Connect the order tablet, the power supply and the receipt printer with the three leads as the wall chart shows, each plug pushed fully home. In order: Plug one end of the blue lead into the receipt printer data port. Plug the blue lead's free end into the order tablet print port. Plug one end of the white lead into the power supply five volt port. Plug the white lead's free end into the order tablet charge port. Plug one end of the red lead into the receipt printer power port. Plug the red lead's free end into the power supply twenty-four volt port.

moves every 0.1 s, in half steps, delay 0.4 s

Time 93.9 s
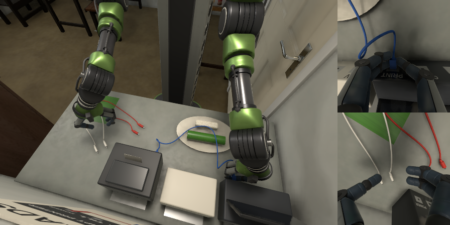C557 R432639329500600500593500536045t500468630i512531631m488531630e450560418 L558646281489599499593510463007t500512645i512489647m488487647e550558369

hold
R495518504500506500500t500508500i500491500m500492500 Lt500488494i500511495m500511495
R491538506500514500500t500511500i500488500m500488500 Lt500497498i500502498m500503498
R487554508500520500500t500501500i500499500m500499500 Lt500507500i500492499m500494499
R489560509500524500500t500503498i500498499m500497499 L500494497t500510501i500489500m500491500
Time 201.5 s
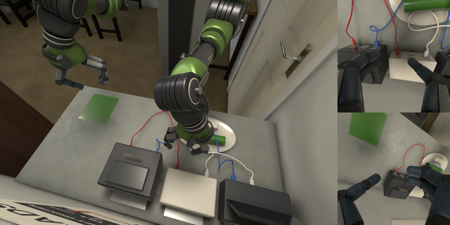C557 R440590338519598502594482529050t500466631i512532632m488533632e450561424 L510615299482598501593518466059t500539646i512463646m488463647e544561382

hold
hold
hold
L498498503
hold
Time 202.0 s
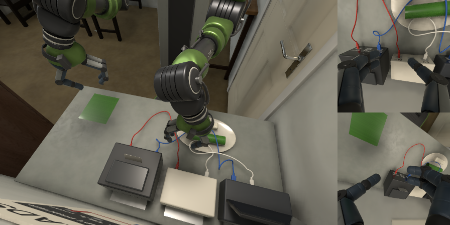C557 R440590338519598502594482529050t500466631i512532632m488533632e450561424 L510614301482598502592518466059t500539646i512463646m488463647e544561383

hold
L500500503
hold
hold
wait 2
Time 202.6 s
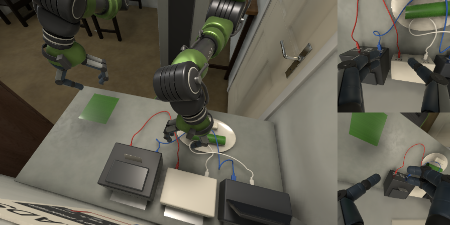C557 R440590338518598502594482529050t500466631i512532632m488533632e450561424 L510614302482598502593518466059t500539646i512463646m488463647e544561383

hold
hold
hold
hold
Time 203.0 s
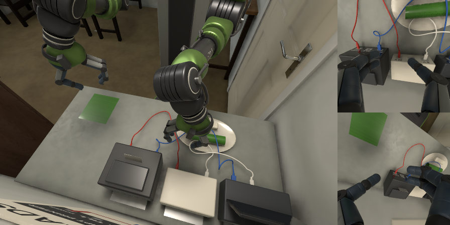C557 R440590338518598502594482529050t500466631i512532632m488533632e450561424 L510614302482598502592518466059t500539646i512463646m488463647e544561383

hold
hold
